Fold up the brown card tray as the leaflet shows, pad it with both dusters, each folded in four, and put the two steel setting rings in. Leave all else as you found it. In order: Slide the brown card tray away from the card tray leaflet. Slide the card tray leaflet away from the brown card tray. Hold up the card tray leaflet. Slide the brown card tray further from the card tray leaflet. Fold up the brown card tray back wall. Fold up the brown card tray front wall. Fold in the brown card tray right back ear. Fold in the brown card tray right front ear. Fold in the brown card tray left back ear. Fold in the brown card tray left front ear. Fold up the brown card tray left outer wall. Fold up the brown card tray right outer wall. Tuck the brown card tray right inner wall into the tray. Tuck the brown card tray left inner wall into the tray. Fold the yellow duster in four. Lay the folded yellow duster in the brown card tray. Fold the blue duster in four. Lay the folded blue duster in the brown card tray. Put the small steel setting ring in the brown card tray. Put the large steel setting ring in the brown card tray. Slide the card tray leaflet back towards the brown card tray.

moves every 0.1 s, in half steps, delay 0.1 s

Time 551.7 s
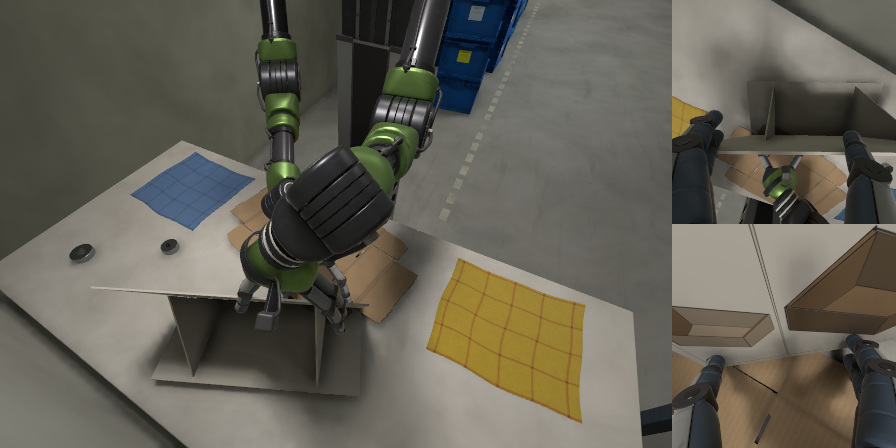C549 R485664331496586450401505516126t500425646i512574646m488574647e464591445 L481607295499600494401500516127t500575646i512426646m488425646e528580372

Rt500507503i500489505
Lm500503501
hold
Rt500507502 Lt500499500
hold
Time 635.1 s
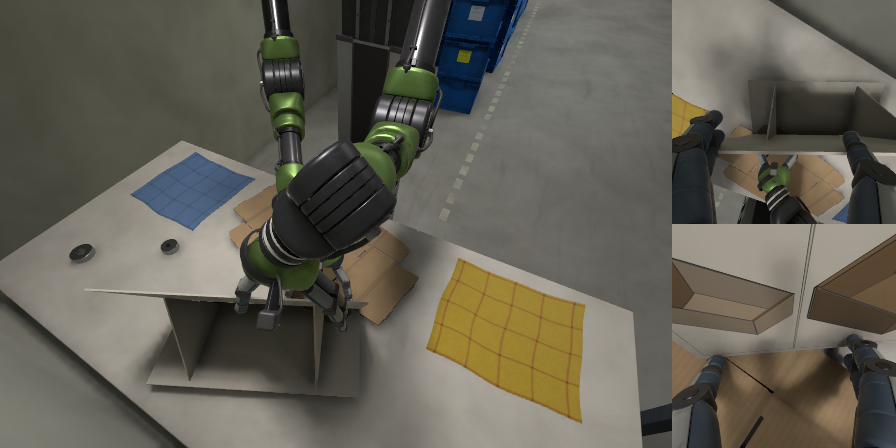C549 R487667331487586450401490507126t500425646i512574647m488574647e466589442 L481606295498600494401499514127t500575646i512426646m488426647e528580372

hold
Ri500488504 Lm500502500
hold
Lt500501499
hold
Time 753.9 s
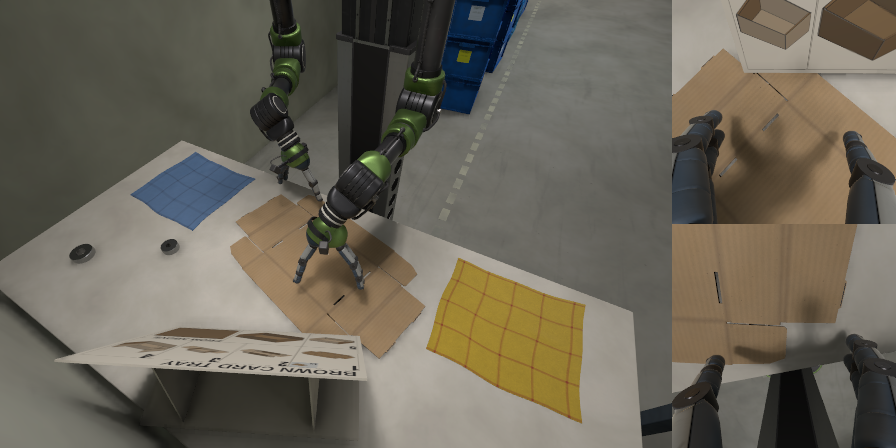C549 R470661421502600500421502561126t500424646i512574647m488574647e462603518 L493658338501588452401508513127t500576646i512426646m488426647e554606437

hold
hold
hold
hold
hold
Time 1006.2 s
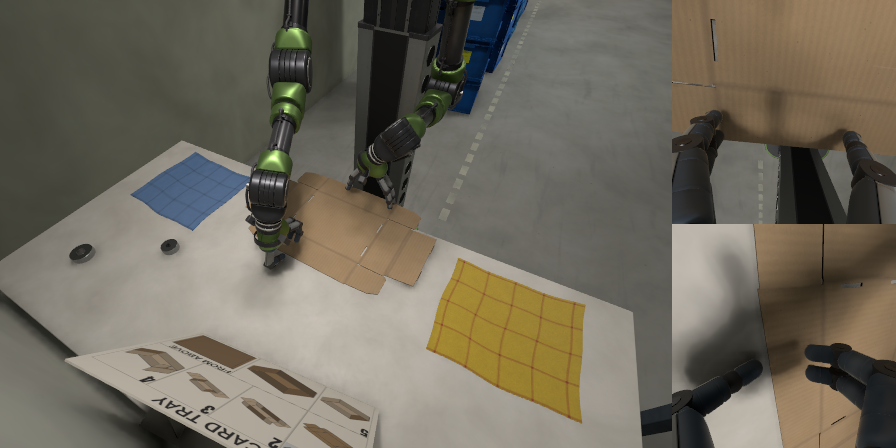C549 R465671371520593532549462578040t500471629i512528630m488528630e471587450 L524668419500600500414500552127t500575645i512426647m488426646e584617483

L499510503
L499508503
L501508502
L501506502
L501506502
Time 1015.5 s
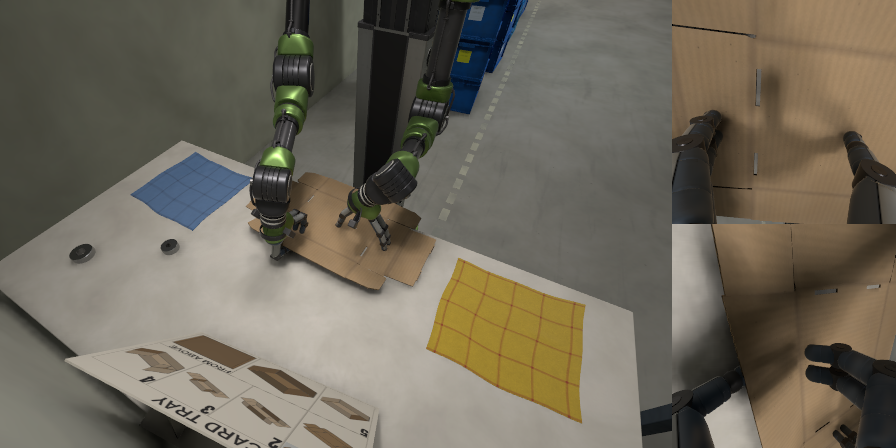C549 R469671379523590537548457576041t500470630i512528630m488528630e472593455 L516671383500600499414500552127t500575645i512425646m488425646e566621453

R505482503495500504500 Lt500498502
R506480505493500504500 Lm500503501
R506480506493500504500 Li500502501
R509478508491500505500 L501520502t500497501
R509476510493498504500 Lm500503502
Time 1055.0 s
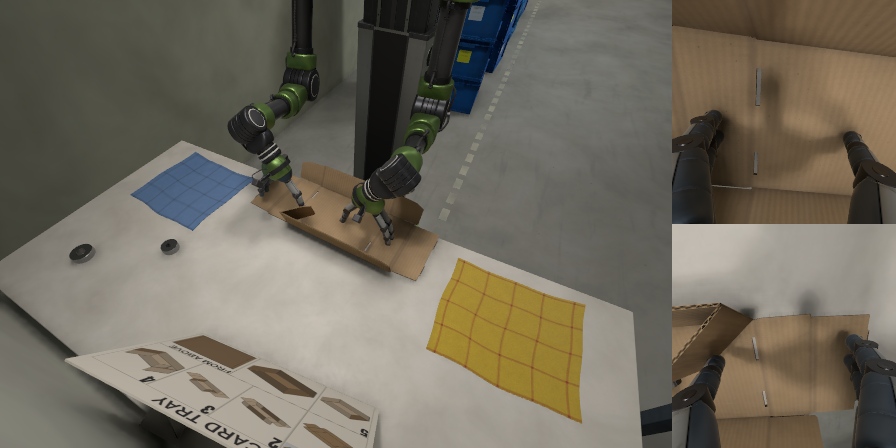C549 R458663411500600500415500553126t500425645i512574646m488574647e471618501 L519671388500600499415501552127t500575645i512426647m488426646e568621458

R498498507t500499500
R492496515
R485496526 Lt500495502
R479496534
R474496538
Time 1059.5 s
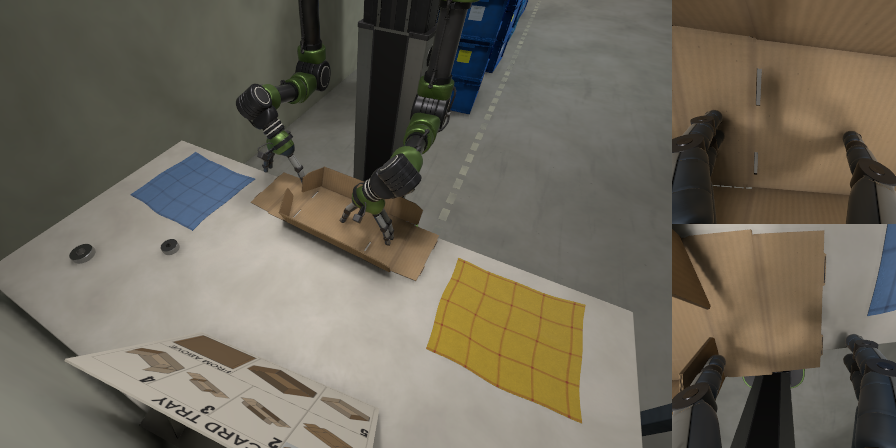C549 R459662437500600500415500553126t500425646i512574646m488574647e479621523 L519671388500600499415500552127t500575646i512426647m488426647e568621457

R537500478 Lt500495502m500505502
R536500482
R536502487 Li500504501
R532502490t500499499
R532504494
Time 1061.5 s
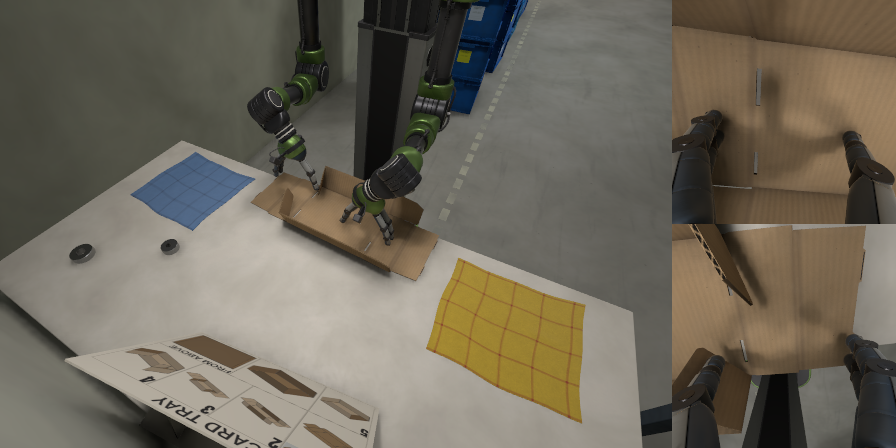C549 R465662434500600500415500553126t500425645i512574646m488574647e479621523 L519671388500600500415500552127t500575646i512426647m488426647e568621457

R458502534
R465504541
R470508545
R477508547
R484508543
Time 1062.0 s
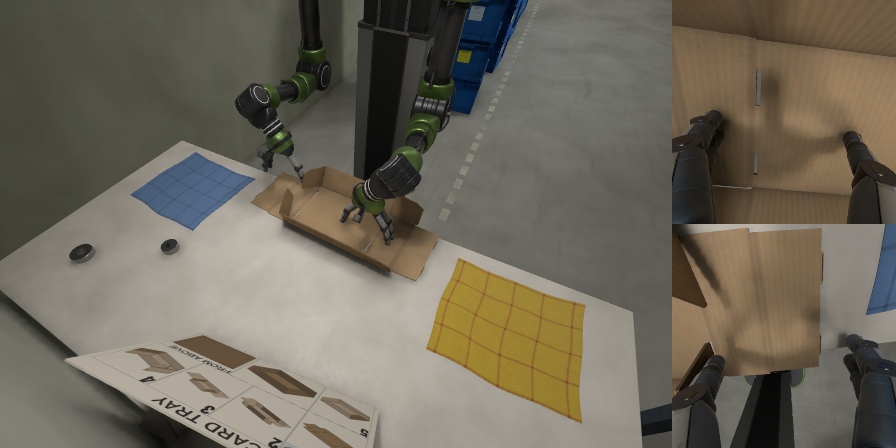C549 R456663442500600500415501553126t500425645i512574646m488574647e481621527 L519671388500600499415500552127t500575645i512426646m488426647e568621457

R492508536
R496506527
R499504517
R501502508
Li500504502m500505501
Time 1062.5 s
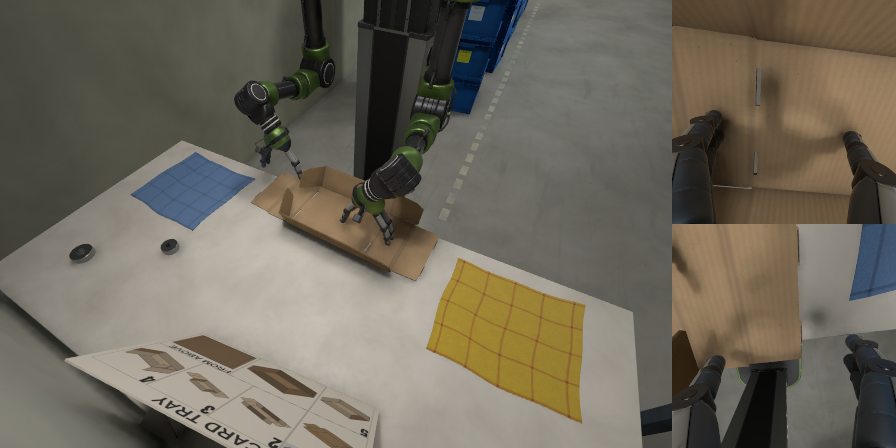C549 R454664448500600500415500553126t500425645i512574646m488574647e484620531 L519671388500600499415500552127t500575645i512426646m488426647e568621457

hold
hold
R500496500 L503510503m500505502
R500488500e500488500 L503502503t500496502e501488502
R500472500e500472500 L503486503e501472502
R500456500e500456500 L503468503e501456502
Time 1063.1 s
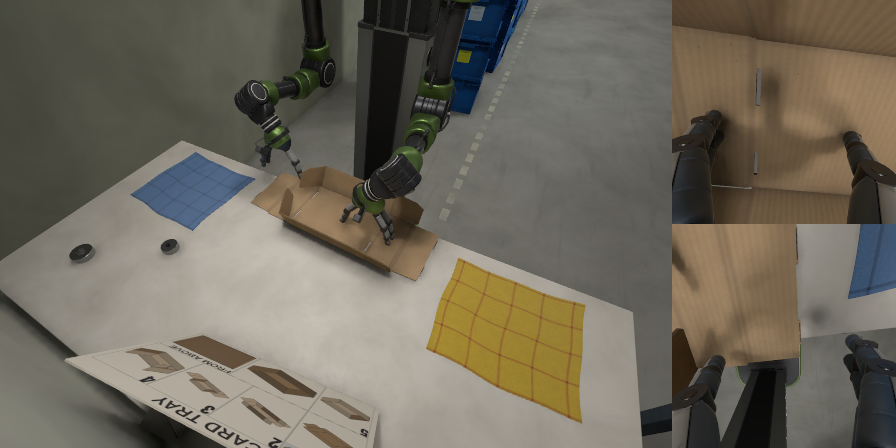C549 R454663449500600500415500553126t500425645i512574646m488574647e484619531 L519671388500600500415500552127t500575646i512426647m488427647e569619458

R501442502e500448500 L503446503i500502501m500501501e500448500
R503434503e499446498 L501434504t500502499i500498499m500497499e500446500
R503438503e499446498 L501436502t500503499m500496499e499446498
R501446502e499448498 L501444502t500503499i500497499e499448498
R501450502e499448498 L500448500t500502499i500498499e499448498
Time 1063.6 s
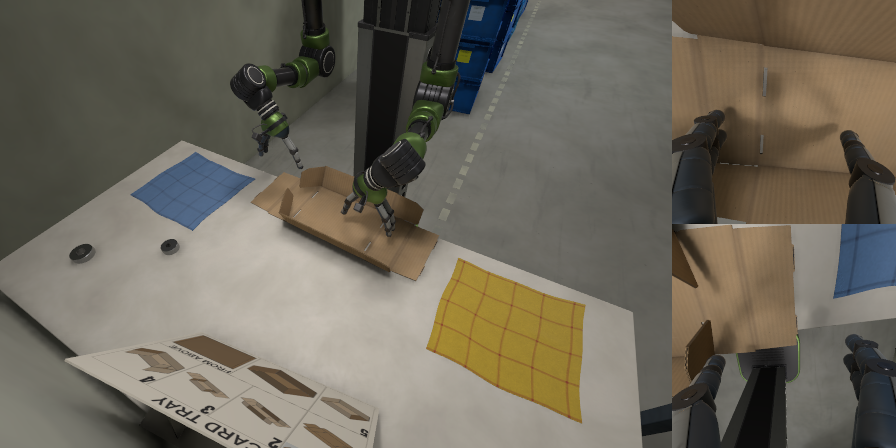C549 R454652449500600500415500553126t500425645i512574646m488574647e484610531 L519661388500600500415500552127t500573646i512428648m488428647e569610458

R500450500e499448498 L500450500e500448500
R501448502e499448498 L500448500e500448500
R501448502e500448500 L501448502e500448500
R501450502e500448500 L501448502e500448500
R501448502e500448500 L501446502e500448500
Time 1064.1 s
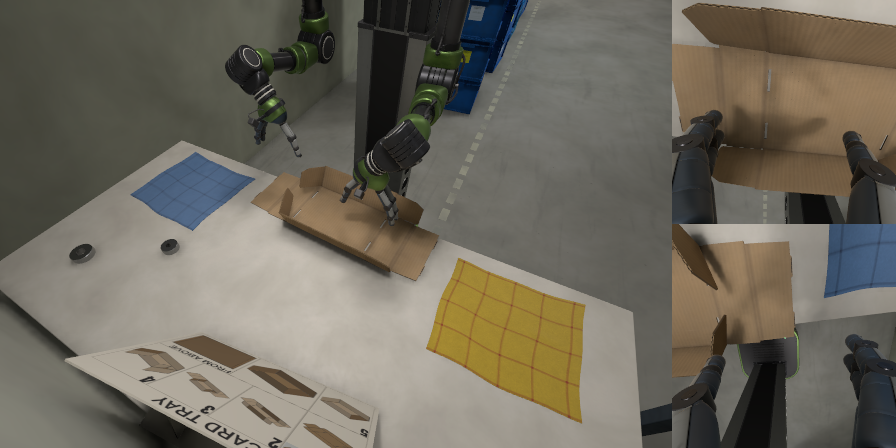C549 R454639449500600500415500553126t500425645i512574646m488574647e483596530 L519648388500600500415500552127t500575645i512426647m488426647e569596458

R501450502e500448500 L501448502e500448500
R501454502e500448500 L501454502e500448500
R501466502e500452500 L501466502e500452500
R503480501
hold
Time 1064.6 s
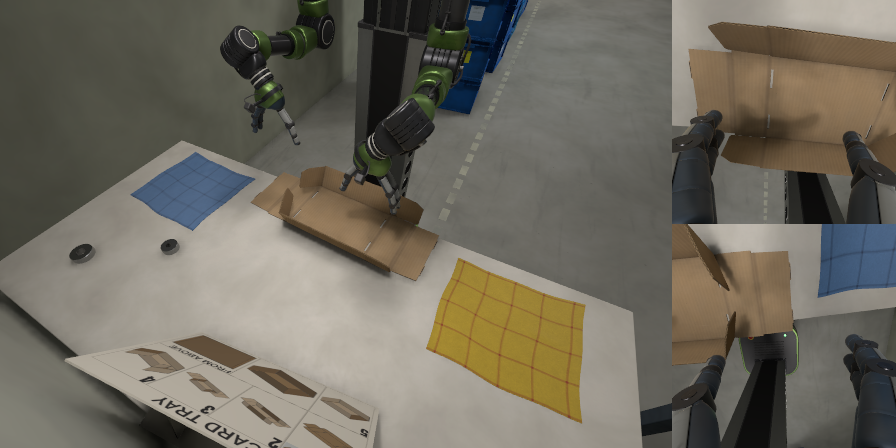C549 R454630448500600500415500553126t500425645i512574646m488574647e484585531 L519639388500600500415500552127t500575645i512426647m488426647e569586458

hold
R501498502
hold
hold
R528500468 L508498498
R557502434 L514498491
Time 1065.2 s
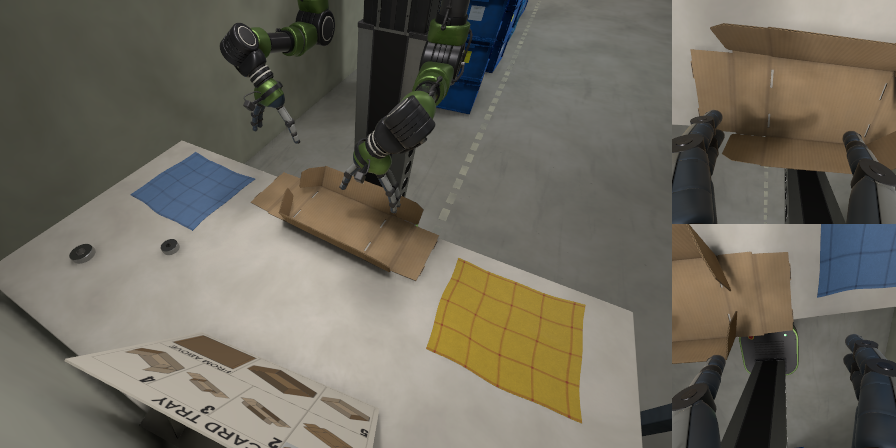C549 R454630448500600500415500553126t500425645i512574646m488574647e483585530 L519638388500600500415500552127t500575645i512426647m488426647e569586458

R576504409 L519498486500498500500
R579506406 L520498483
R576510409 L521498481500496500500
R572512416 L521498481
R566516423 L521498481
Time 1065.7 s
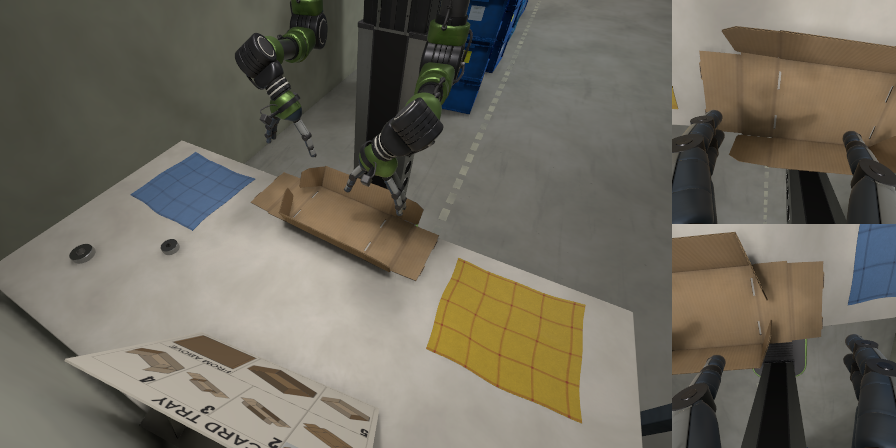C549 R469631430499600501415499553126t500425645i512574646m488574647e478586520 L523638385500600500414500551127t500575645i512426647m488426647e568586456

R562518430 L523498480498498501500
R555520436 L522500478
R551522442 L522500476500498500500
R543524449 L522500470500498500500
R535526458 L522498464
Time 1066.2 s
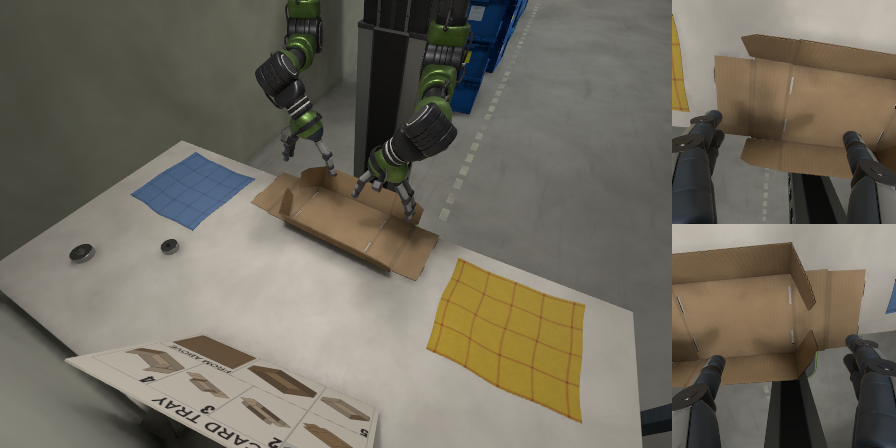C549 R482636415500600501415499553126t500425645i512574646m488574647e477585509 L527638380500600500413500549127t500575645i512426647m488426647e567586453

R528528468 L522500455
R520530477 L520502445
R514538485 L518504438
R510546491 L518504429
R508560493 L516506426
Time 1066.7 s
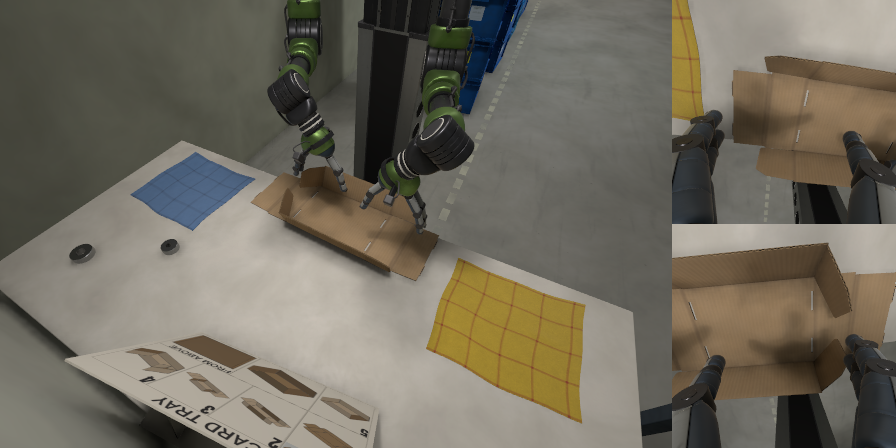C549 R487642409500600500415500553126t500425645i512574646m488574647e477584504 L532639369499600500413499549127t500575645i512426647m488426647e566585445

R507570496 L515506422
R505576496 L515508422
R503576497 L513508422
R502570499 L511510427
R503560501 L511510434
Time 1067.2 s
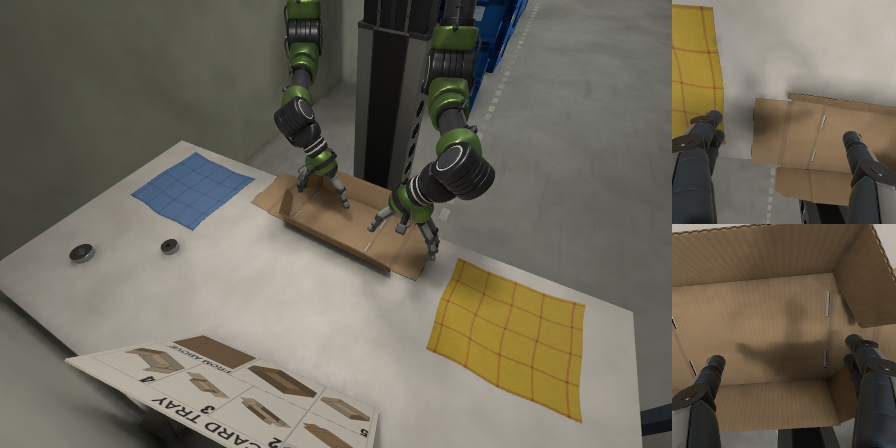C549 R489659407500600501415500553126t500425645i512574646m488574647e477583500 L536641350499600500413499549127t500575645i512426647m488426647e564579425

R503548501 L509510443
R501536502 L508510451
R499530503 L506510465
R499526503 L503512476
R499524503 L503514489
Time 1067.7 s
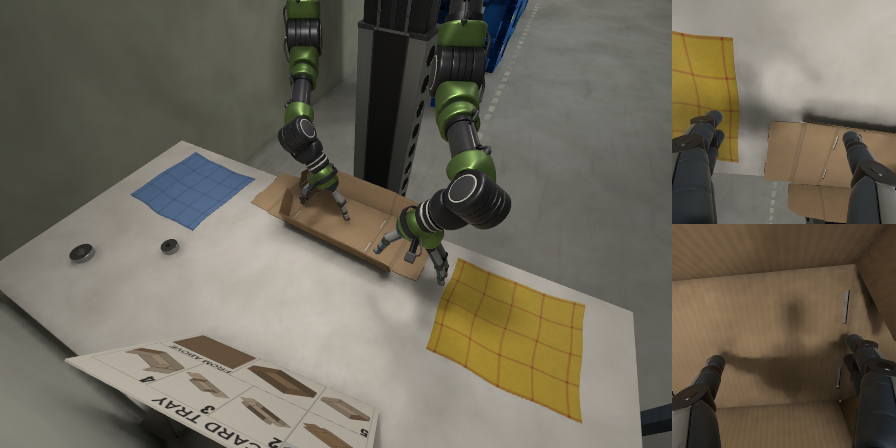C549 R489669406500600500415500553126t500425645i512574646m488574647e477582497 L538644339500600500413499549127t500575645i512426647m488426647e564574414

R499520503 L501516496
R501514502 L501518502
R499512504 L501520502
L501524502
Ri500499501 L500526500
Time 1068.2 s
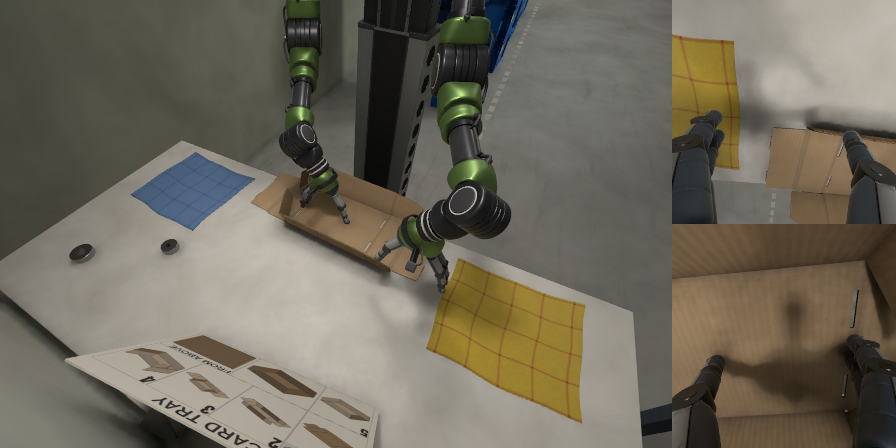C549 R489671406500600500415500553126t500425645i512575646m488575646e477582495 L538649338500600500413500549127t500575645i512426647m488426647e564573412

R499512504500498500500 L501530502
R500512506500496500500i500498501m500498501 L501532502
L501534504
R501512508500494500500 L501534504
R503512510i500497501 L501536504
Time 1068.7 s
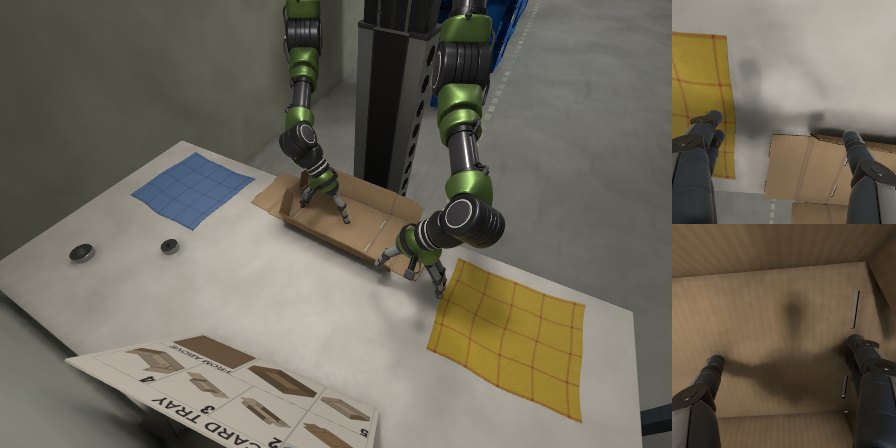C549 R489671406500600500415500552126t500425645i512575646m488575646e477582495 L538656338500600500413500549127t500575645i512426647m488426647e564572410

R504512511500492500500m500497502 L503536503
R504512513502492499500t500499501i500497502 L504538505
R504512513502492499500m500496502 L504536507
R504512513i500496502 L502526506
Rt500501500
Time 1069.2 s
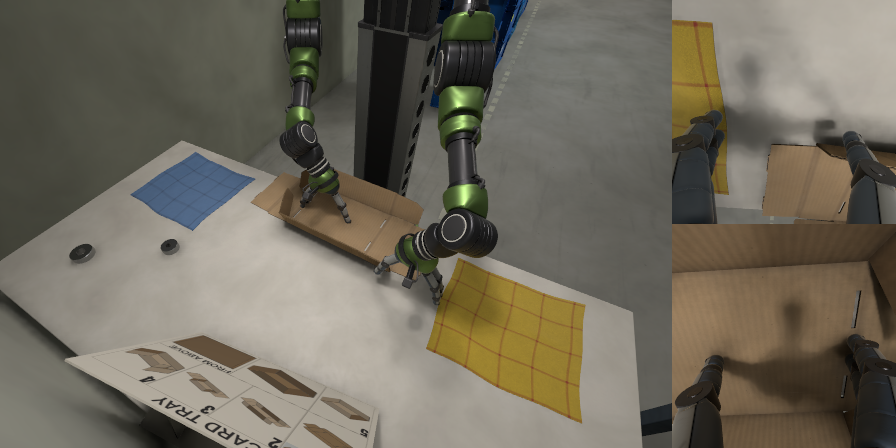C549 R490671407500600500413500550126t500423646i512576646m488575647e477582496 L539664338500600500413500549127t500575645i512426647m488426647e563569406

Rt500502500i500495501m500496501
hold
Rt500503500
Ri500495502m500495502
Rt500504501
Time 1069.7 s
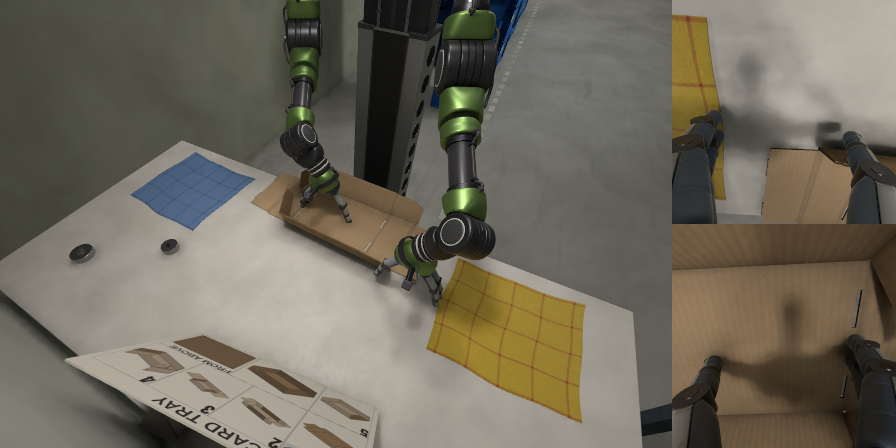C549 R490671407499600500413500549126t500423644i512575646m488575646e477582496 L539665339500600500413500549127t500575645i512426647m488426647e563569406

Ri500494503 L499496503
Rt500504502m500494503
Ri500493503
Rt500505503m500493503
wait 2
Ri500492502m500493502
Rt500506502 L499500504
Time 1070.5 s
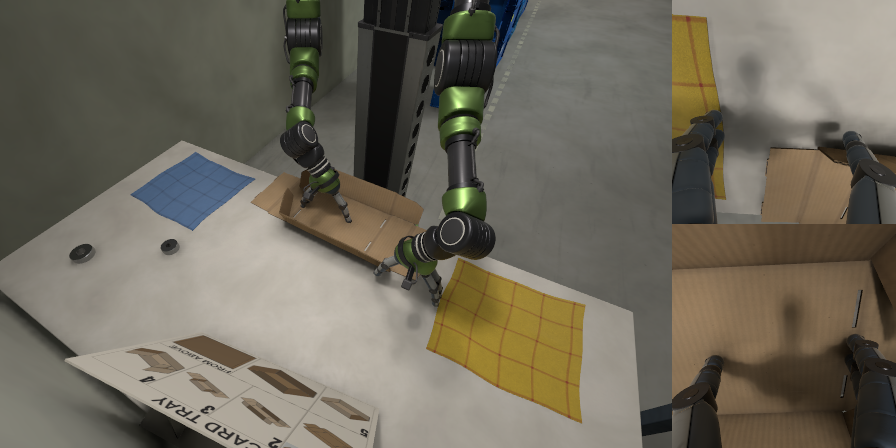C549 R490671407499600500413500549126t500424645i512575646m488575646e477582496 L539665339500600500413500549127t500575645i512426647m488426647e563569406

R501512508m500493502 L501502508500502500500
Ri500493503 L500506513500504500500
R502514506500498500500m500493503 L499508515500506500500
R501514504t500506503 L499510515
R499514504500500500500t500506503m500492503 L499510515500504500500
R499514504t500506503 L502506514500504500500
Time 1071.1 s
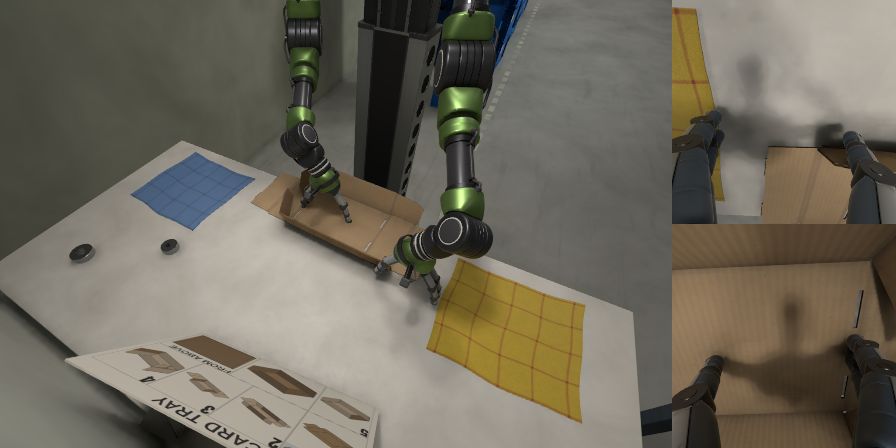C549 R490671407499600499413500549126t500424645i512575646m488576646e477582495 L539667341500600500414500551127t500575645i512426647m488426647e563570407

R499514504i500492503m500491503 L507500515
Rt500507502m500491503 L514494517
Ri500491503 L517492522
L517490526
Rm500490504 L516490531
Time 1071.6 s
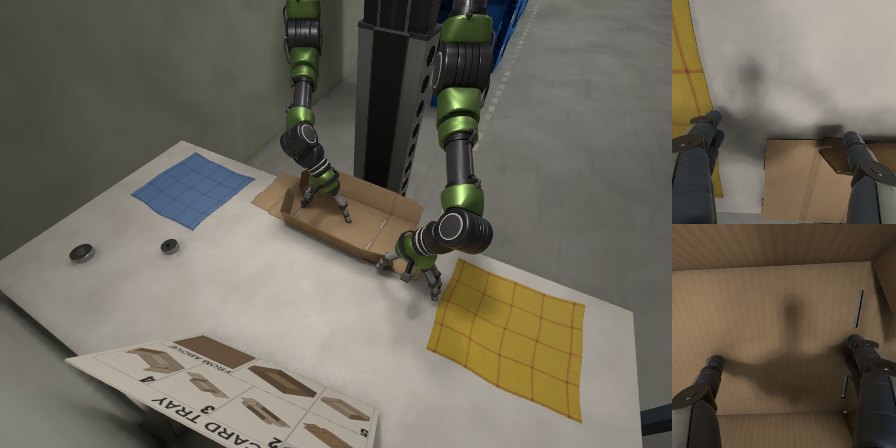C549 R490671406499600499413500549126t500425645i512575646m488575646e477582495 L541667345499600500415499553127t500575645i512426647m488426647e565574413

L515488533
Rt500507503 L511488534
L508488537
Ri500490504m500489504 L503490537
L499490538
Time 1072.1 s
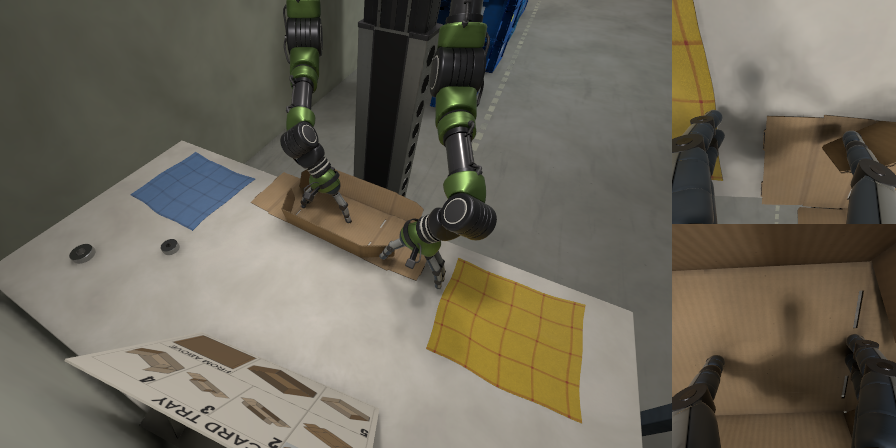C549 R490671406499600499413500549126t500425645i512575646m488575646e477582495 L544664352500600500415500553127t500575645i512426647m488426647e566579424

Rt500507503 L495490537
L491490537
Rm500489503 L486492536
L484494535
Rt500507503m500489503 L481494533
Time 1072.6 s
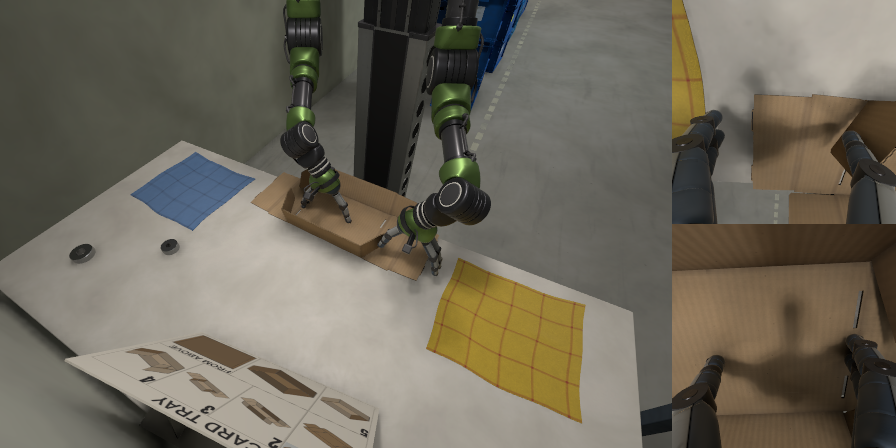C549 R490671406499600499413500549126t500425645i512574647m488575646e477582495 L542662359500600500415500553127t500575646i512426647m488426647e566582431

L479496532
Rm500489504 L474496529t500501500
Ri500490503 L471498526500500500500
L469498522
L469500520t500502499
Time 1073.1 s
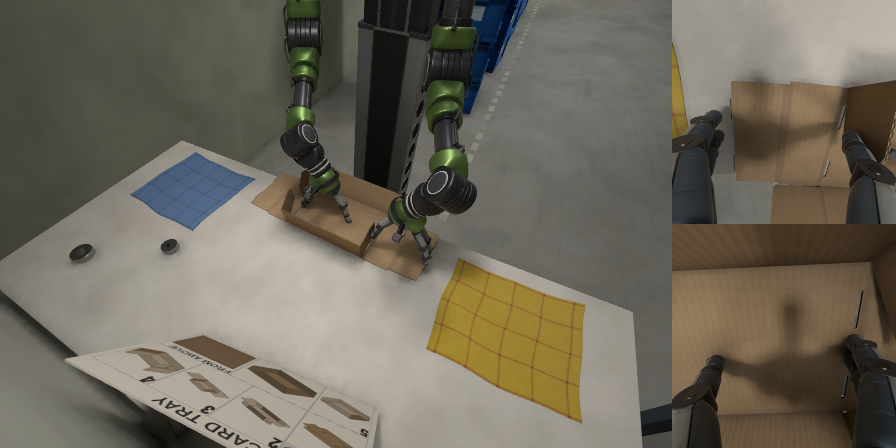C549 R490671406499600500413500549126t500425645i512574647m488574646e477582495 L537662366500600500415500553127t500574646i512426647m488426647e566584439

Rt500508503 L469500516
L470502512
Rm500490504 L471502509
L473504507
Ri500491503 L474502504
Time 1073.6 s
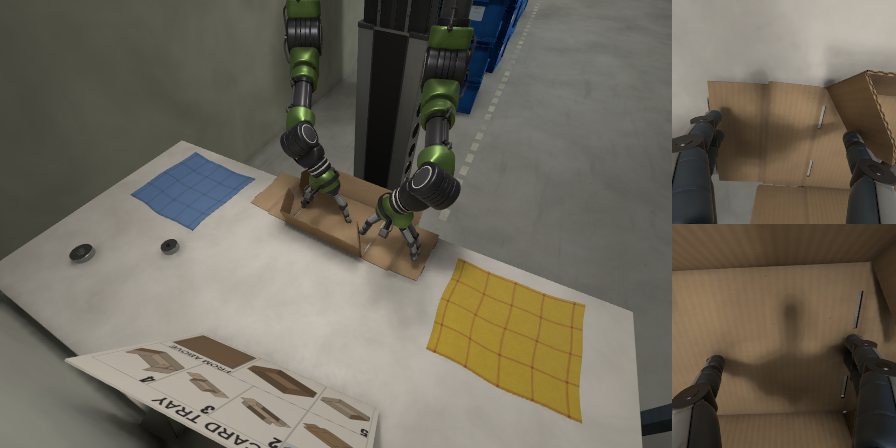C549 R490671406499600500413500549126t500425646i512573647m488574647e477582495 L530662368500600500415500553127t500575646i512426647m488426647e565584440

L478502503
L482502502
Ri500492503 L487502500
Rt500507503
hold
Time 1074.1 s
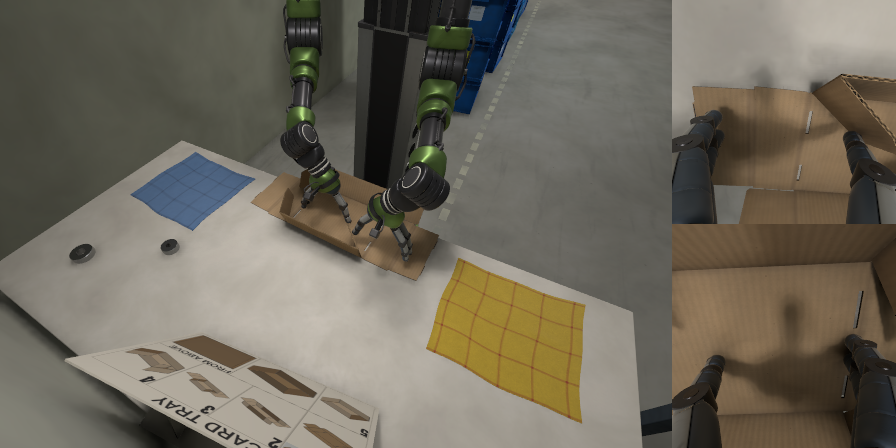C549 R490671406499600500413500549126t500425646i512573647m488574647e477582495 L526663369500600500415500553127t500576645i512426647m488426647e564584439

Rm500490503
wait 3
Ri500493502
L500502500t500500499
hold
hold
Lt500500501
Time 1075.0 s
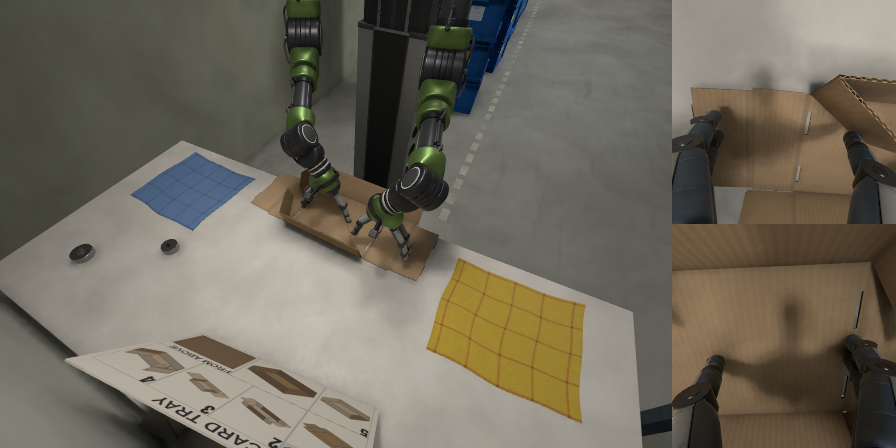C549 R490671406499600499413500549126t500425646i512573647m488574647e477582495 L526663369500600500415500553127t500575645i512426647m488426647e564583439

Ri500494502
hold
Rt500507502 L504498499t500499500
L521496493
Ri500494503m500491503 L541494485
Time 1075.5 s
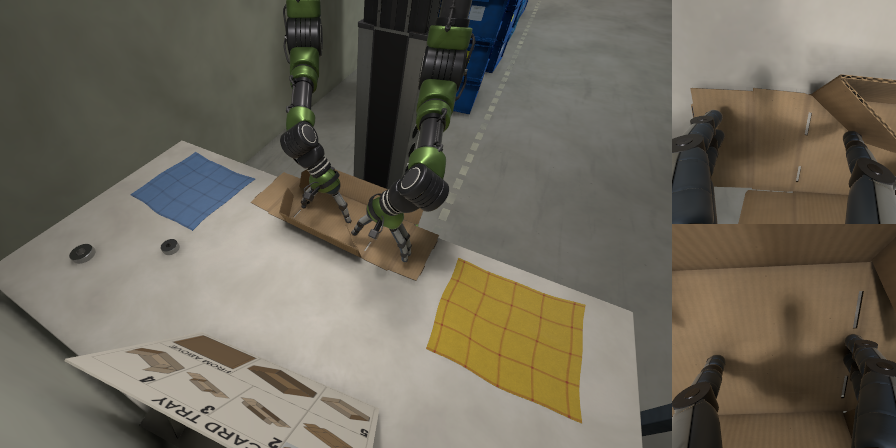C549 R490671406499600500413500549126t500425645i512573647m488574647e477582495 L527663368500600500415500553127t500575646i512426647m488426647e564583439

L557494480
Ri500494503 L560494479
Ri500494502 L559496481
L558496484
L560498483
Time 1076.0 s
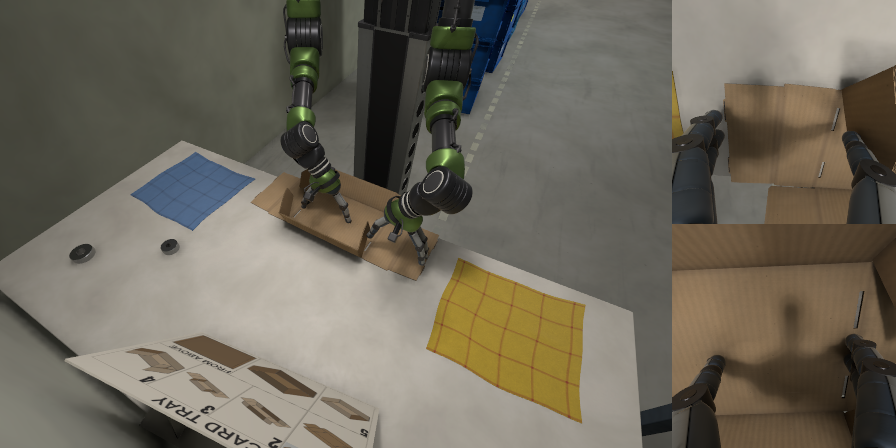C549 R490671406499600500413499549126t500425645i512574647m488574647e477582495 L539662364499600500415499553127t500574645i512426647m488426647e566583437

Rt500506503 L560500483
L562500483
L562502485
L562502489
Ri500495502 L559504494
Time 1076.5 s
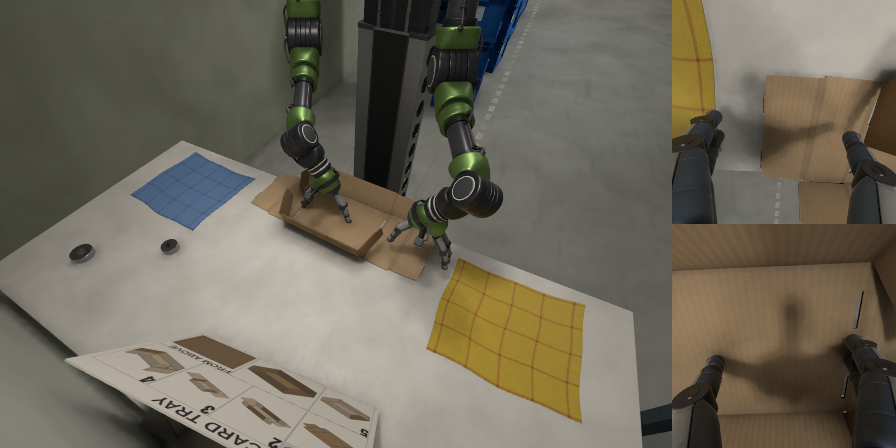C549 R490671406499600499413500549126t500425646i512574647m488574647e477582495 L552662361499600500415499553127t500575645i512426647m488426647e569582434

L552504500
L547504510
L543504524
L544504539
L547506556
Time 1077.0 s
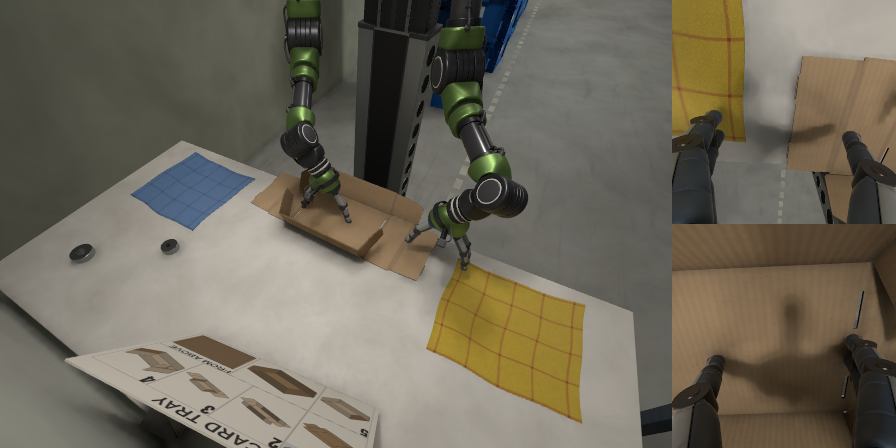C549 R490671406499600499413500549126t500425646i512574647m488574647e477582495 L563663363499600500415499553127t500575645i512426647m488426647e572583437

L553508567
Rt500506502 L558508576
L558508576
L552508572
L546508565
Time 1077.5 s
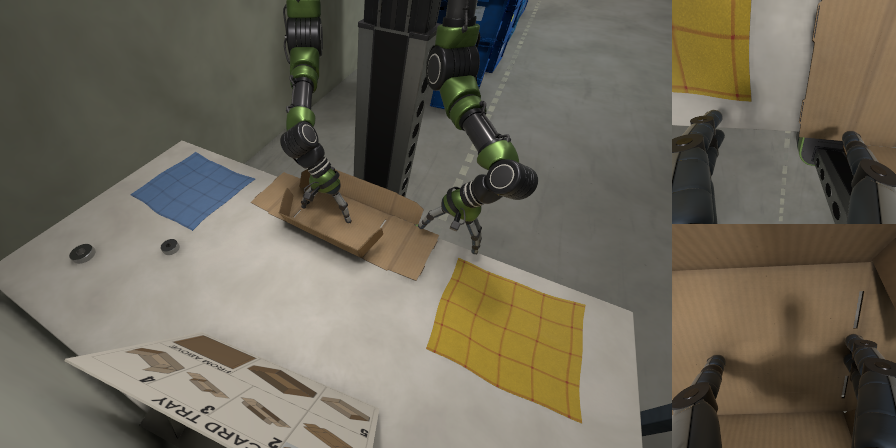C549 R490671406499600499413500549126t500425646i512574647m488574647e477582495 L574664376499600500415499553127t500575645i512426647m488426647e572585448

L533508559
Ri500495501 L519508553
L503508549
Rm500492503 L491508545
Rt500505502 L477508533
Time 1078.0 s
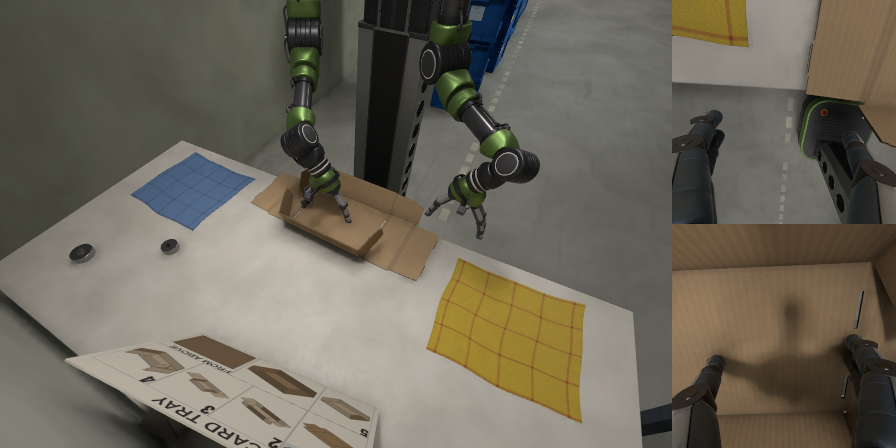C549 R490671406499600499413500549126t500425645i512573646m488574647e477582495 L580666390499600500415500553127t500575645i512426647m488426647e569586460

Ri500496502 L464508518
L448508502
L442508489
L452502480
Ri500496502 L469496474
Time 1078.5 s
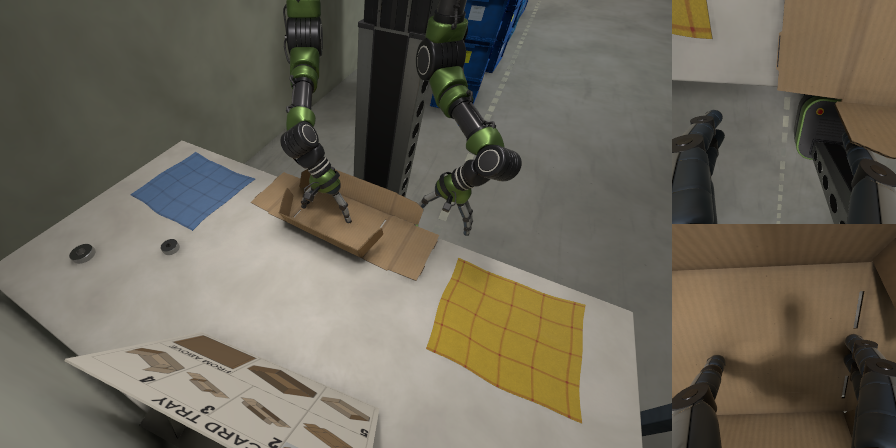C549 R490671406499600499413500549126t500425645i512574647m488574647e477582494 L571668392500600500415500553127t500575645i512426647m488426647e569586462

L481492473t500501500
L485490473
L483488472
L479488473
L473488475
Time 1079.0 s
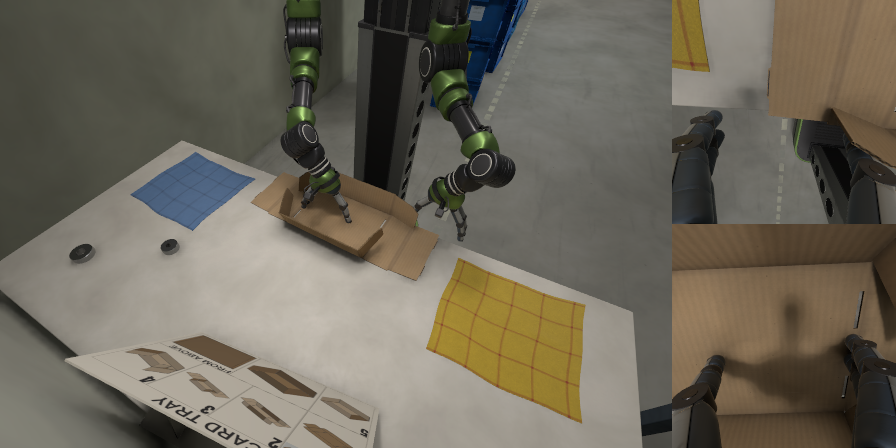C549 R490671406499600499413500549126t500425645i512574647m488574647e477582495 L567666386500600500415500553127t500576645i512426647m488426647e570586458

Ri500497501 L472488477
L469488481
L468490485
L465490488
Rt500504502 L463490491
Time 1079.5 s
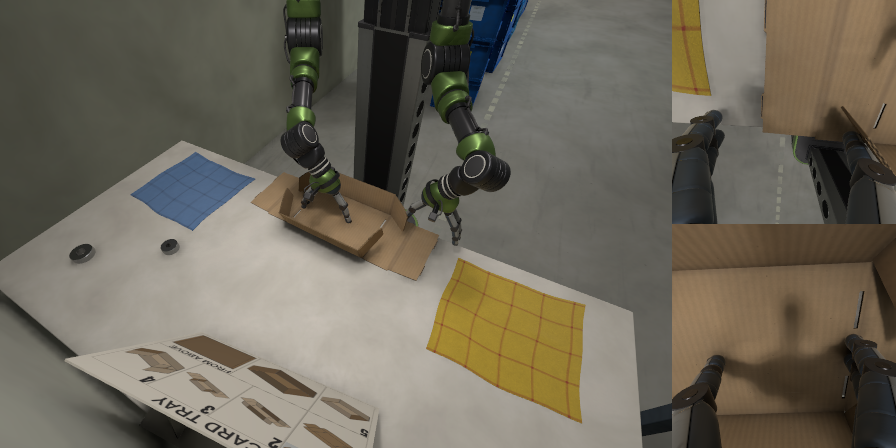C549 R490671406499600499413500549126t500425645i512574647m488574647e477582495 L561664381500600500415500553127t500575646i512426647m488426647e570586455

L463490495
L464492499
L463494503
L462496506
L463496510
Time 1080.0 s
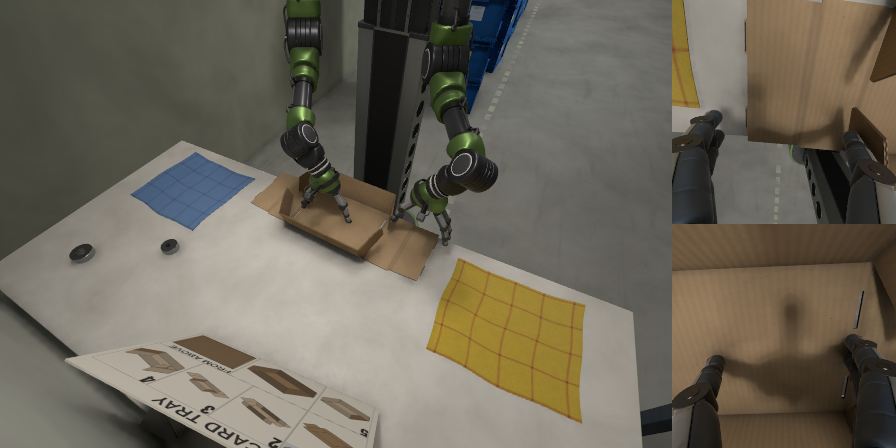C549 R490671406499600499413500549126t500425646i512574647m488574647e477582495 L553662380500600500415500553127t500575646i512426647m488426647e569586455

L464496513
L466498517
L467500521
Ri500498501 L471500522
L474500523
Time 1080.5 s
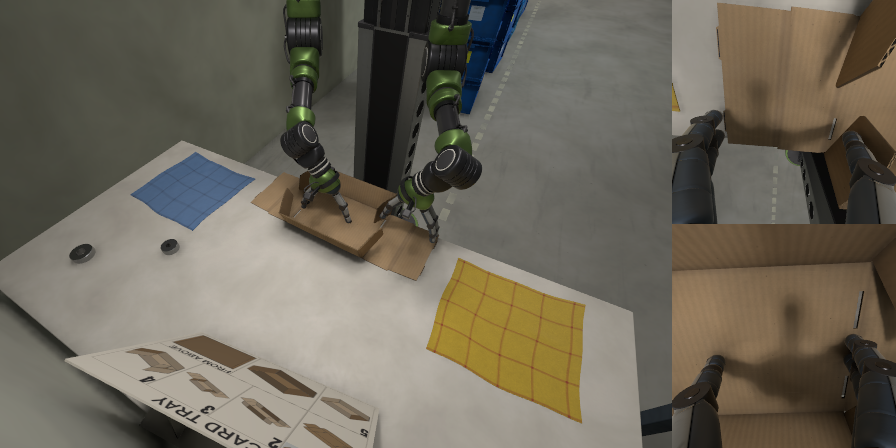C549 R490671406499600499413500549126t500425646i512574647m488574647e477582495 L545662383500600500415500553127t500575646i512426647m488426647e569586458

L478502524t500501499
L481504525
L486504521
L487502519
L491502518
